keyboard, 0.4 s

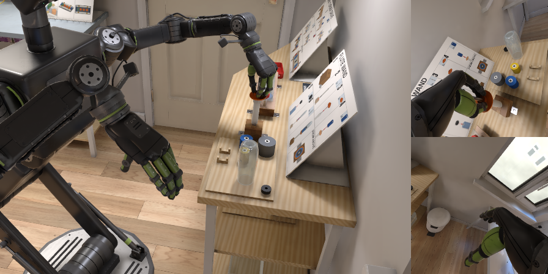R -90 517 580, 0 100 0, 91 0 -42, 96, tips 15 -12 123, 21 106 124, 4 106 125, -13 107 122, -28 104 102. L 193 645 1147, 3 100 4, -62 -1 78, 14, tips 15 -26 125, 24 -54 126, 7 -57 126, -10 -43 56, -22 -41 51. Base. Camera 1623, 2 59 81, 100 -3 0

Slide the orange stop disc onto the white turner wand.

L> a1 f2 x14 thumb 1 -1 0 index 0 2 -1
